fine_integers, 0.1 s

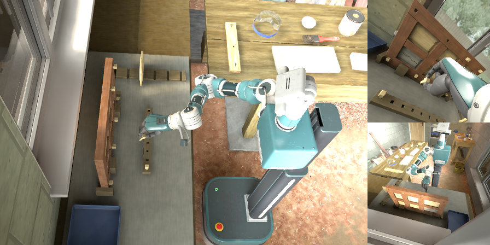R 558 -62 186, 43 0 -90, 90 -2 43, 1, tips 14 36 124, 17 60 125, 6 44 68, -10 40 62, -19 36 59. Base. Camera 559 686 1615, -10 -49 -86, -99 3 10
55800,-6181,18601,19956,19514,4494,135,1412,3561,12370,1739,5984,12529,641,4407,6841,-953,3992,6156,-1920,3589,5927,0,0,0

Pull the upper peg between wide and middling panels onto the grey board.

54850,-6021,15511,21479,20996,2021,0,1803,6073,11302,2042,3281,11251,637,4409,6895,-968,4000,6092,-1847,3598,5973,1,3,0
